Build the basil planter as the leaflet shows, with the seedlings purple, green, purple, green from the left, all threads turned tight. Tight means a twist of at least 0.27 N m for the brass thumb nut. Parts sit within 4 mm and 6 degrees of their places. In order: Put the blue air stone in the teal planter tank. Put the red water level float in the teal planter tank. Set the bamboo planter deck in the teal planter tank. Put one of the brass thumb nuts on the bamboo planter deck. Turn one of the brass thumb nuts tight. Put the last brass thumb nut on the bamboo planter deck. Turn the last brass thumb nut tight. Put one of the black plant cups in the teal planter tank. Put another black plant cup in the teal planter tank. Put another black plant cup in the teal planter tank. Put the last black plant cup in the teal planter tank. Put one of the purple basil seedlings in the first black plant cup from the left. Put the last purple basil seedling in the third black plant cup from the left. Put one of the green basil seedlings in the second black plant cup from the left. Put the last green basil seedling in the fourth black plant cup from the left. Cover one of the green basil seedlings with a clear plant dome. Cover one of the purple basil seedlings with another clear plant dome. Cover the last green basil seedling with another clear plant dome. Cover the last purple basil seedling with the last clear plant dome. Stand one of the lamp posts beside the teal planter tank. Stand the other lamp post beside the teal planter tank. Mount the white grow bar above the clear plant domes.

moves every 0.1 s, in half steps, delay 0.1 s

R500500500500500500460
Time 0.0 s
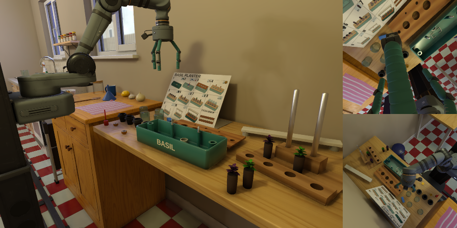C516 R492517501499600499570500429128e440445475

R500504502500504500460
R500512504500512500460
R502524508500522500460
R502534512500530500460
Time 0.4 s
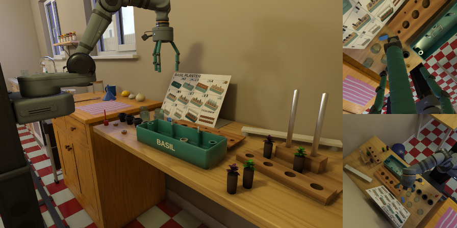C516 R492519501499600499565500424111e440445476

R502538512500536500460
R502540512500538500460
R502538512500538500466
R502538512500538498500
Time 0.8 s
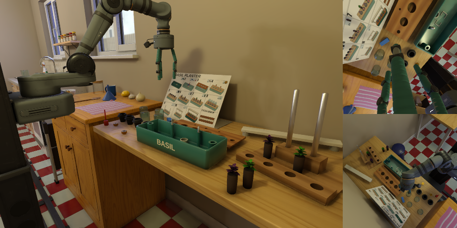C516 R493527504499600499543499410075e441446479

R502540514502538498500
R502540514502536500500
R502538512500536500500
R502538512500538500500
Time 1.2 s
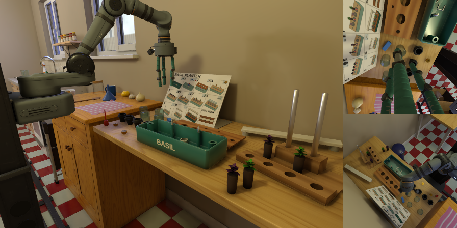C516 R493537507499600499512499401055e442449482

R502538514500538498500
R502538512500538498500
R502540514500536500500
R504540512500536500500
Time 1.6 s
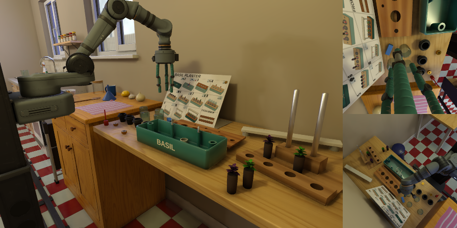C516 R494545510499600499484499401055e444451486

R502540514502538498500
R502538512502538498500
R500538512500536500500
R502538512500538500500
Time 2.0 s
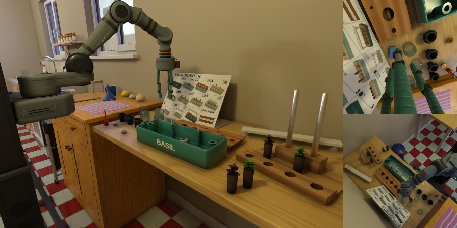C516 R494554512499600500457499410055e446455490

R502540514500538500500
R502538514500538500500
R502538514500538498500
R502538512500536498500
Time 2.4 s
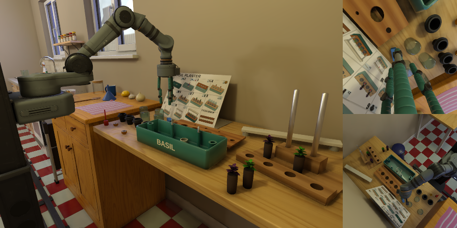C516 R494561515499600499436499423055e448458493

R502540512502536500500
R504540514502538500500
R504538512500538498500
R502538514500536498500
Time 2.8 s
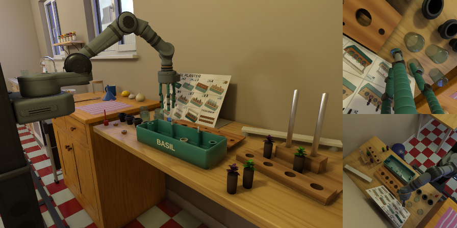C516 R495571518500600500415499447055e451465497

R500536512500534500500
R500532510500530500500
R502522508500522498500
R502514504502514500500
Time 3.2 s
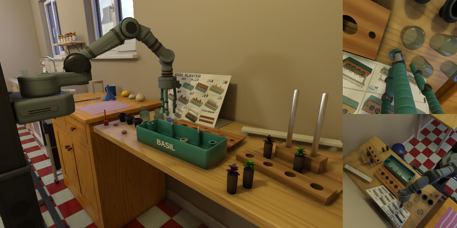C516 R495578520500600500406499466055e452469499

R500508502502508500500
hold
hold
hold
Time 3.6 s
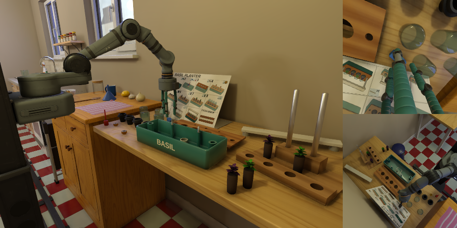C516 R495579521500600500404500471055e453470500

R498518500498498500500
R498538500498496500500
R500540500
R500530500
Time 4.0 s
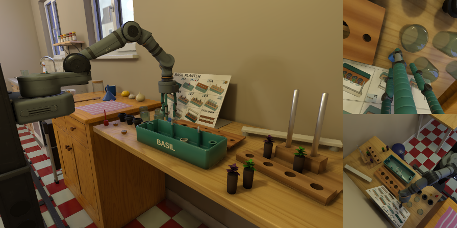C516 R495584521500600499405499469055e454472501

R500516498
hold
R500500500
R500500500500500498478
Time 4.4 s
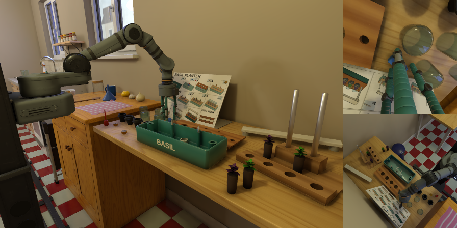C516 R495587520500600500405500469055e455475501

R500500500
hold
hold
hold
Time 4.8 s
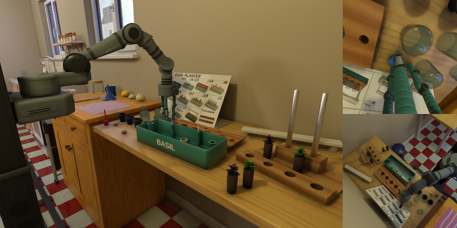C516 R495587520501600499405500469037e455474501

hold
hold
R500500500500500500496
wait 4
R500476500
R502450496500498500500
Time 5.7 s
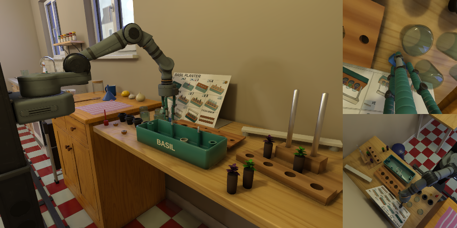C516 R495587520500600499405500469036e455474501

R504428476500494502500
R505418452500492502500
R509430424500488500500
R511450402500484500500
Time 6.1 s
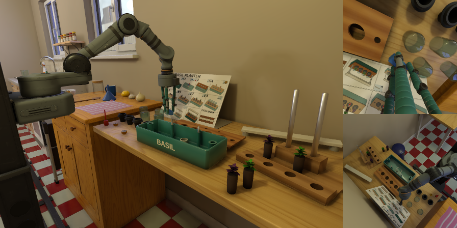C516 R496570511501600500407501463036e450462493

R513466392498482502500
R515474390498480502500
R515478390498480502500
R515476390498482500500
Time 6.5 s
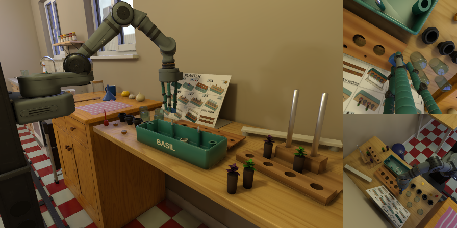C516 R499563488500600500413500450036e451455478

R515474388498482500500
R513476390500480500500
R515476390500480500500
R515480392498482500500
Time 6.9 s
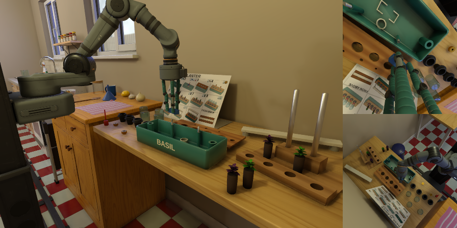C516 R501559467501600500420501440036e451452467

R515494392498482500500
R513512394498482500500
R513544406498484500500
R511570424498486500500
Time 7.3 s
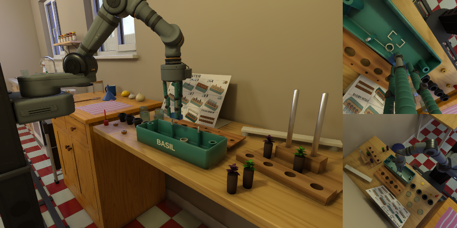C516 R504559444501600500429500430036e454452453

R507580454500492498500
R504576478500496498500
R502556492
R500536498
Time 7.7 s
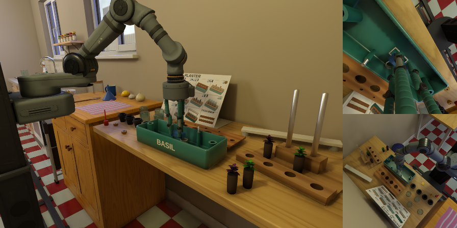C516 R505577434500600500433500426036e463461444

R500516500
hold
R500500502
hold
hold
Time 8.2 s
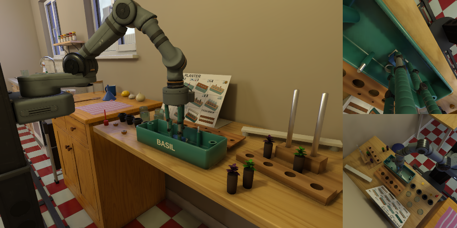C516 R505579434501600500433500426036e464462444

hold
R498502500
R498506500
R496510500
R496510502
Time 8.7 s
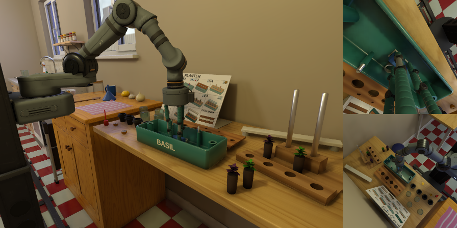C516 R505579435501600500433500426036e464463444

R498510502
R498510500
R498512500
R498512500
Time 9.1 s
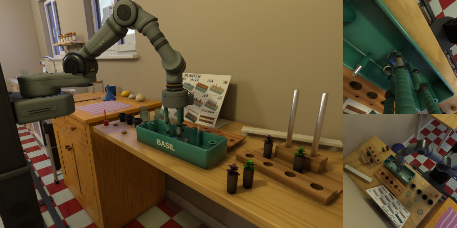C516 R504582435501600500433500426036e465464444

R498512500
R500500500
hold
hold
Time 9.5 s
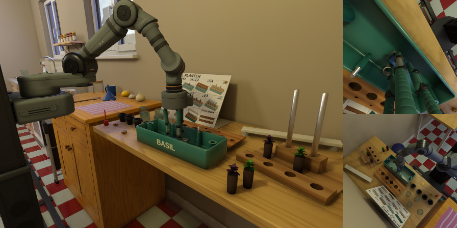C516 R504582435501600500433501426036e465464444

hold
hold
hold
R500494500
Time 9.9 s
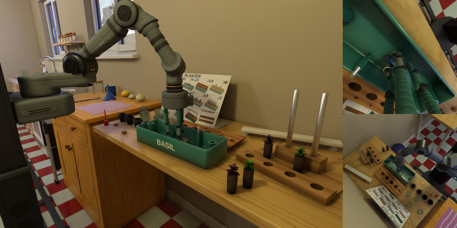C516 R504583435501600500433500426036e465464444

R498488500
hold
R500496500
hold
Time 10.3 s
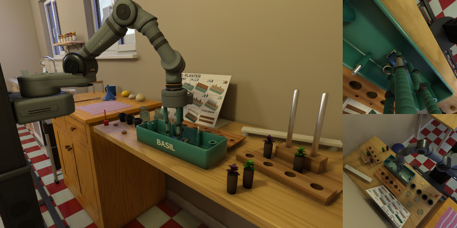C516 R504581435501600500433500426036e465463444

hold
hold
R498504500
R498510500
R500512500
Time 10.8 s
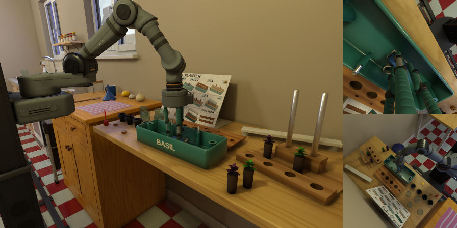C516 R504581435501600500433500426036e465463444

R500512500
R500512500
R500500500
hold
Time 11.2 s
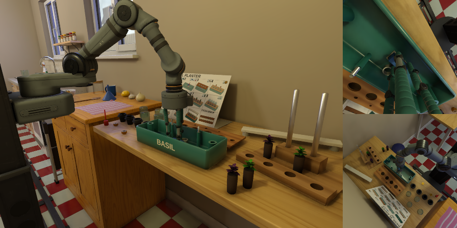C516 R504583435501600500433501426036e466464444

hold
hold
hold
hold
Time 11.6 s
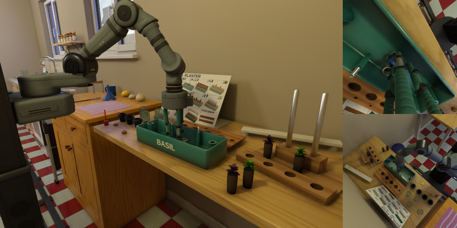C516 R504583435501600500433500426036e465464444

R500494500
R498488500
R498490500
hold
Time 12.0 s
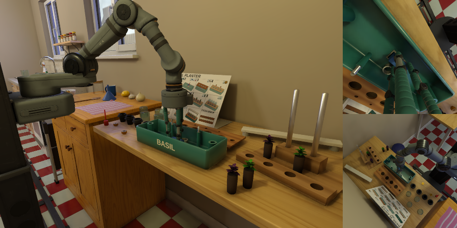C516 R504581435501600500433500426036e465463444

hold
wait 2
R500502500
R502508500
R502510500
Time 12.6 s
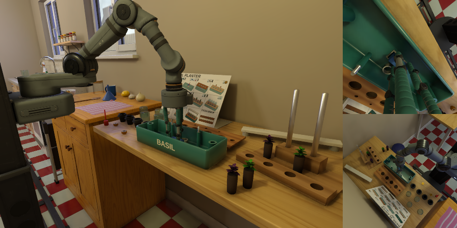C516 R504581435501600500433500426036e465463444

R502512498
R500512498
R500500500
hold
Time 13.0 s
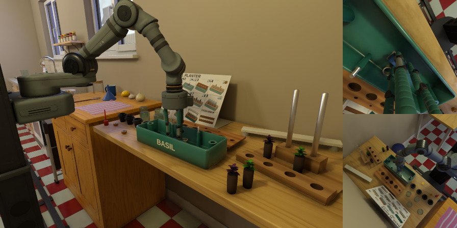C516 R504583435501600500433501426036e466464444

hold
hold
hold
hold
R500494498
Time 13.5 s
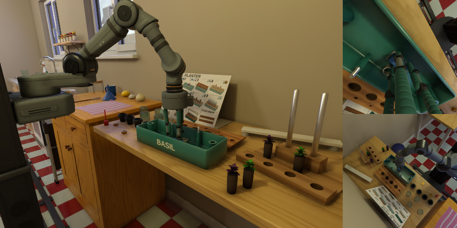C516 R504583435501600500433500426036e466464444

R500488498
hold
hold
hold
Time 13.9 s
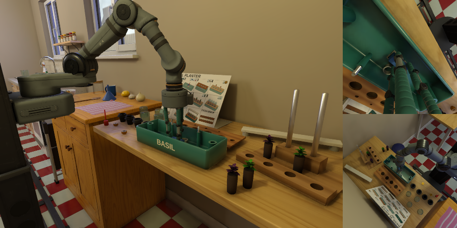C516 R504581434501600500433500426036e465463444

hold
R500504500500502500500
R498508502
R498510502
R498512502
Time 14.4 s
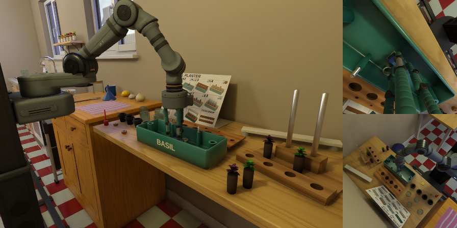C516 R504583435501600500433500426036e465464444

R498512500
R500500500
hold
R500500500
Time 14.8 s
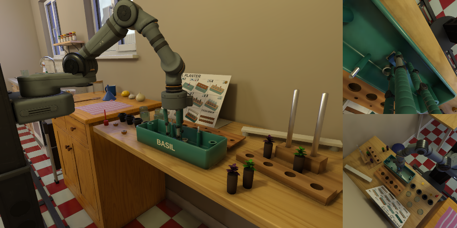C516 R504583435501600500433500426036e465464444

hold
hold
hold
R500494500
R500488502
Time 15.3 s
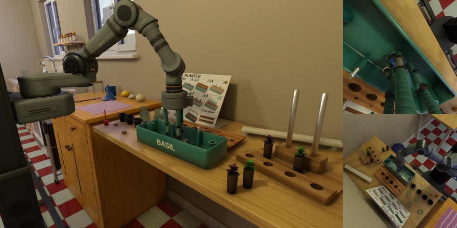C516 R504583435501600500433500426036e465464444

hold
hold
R500500500
hold
hold
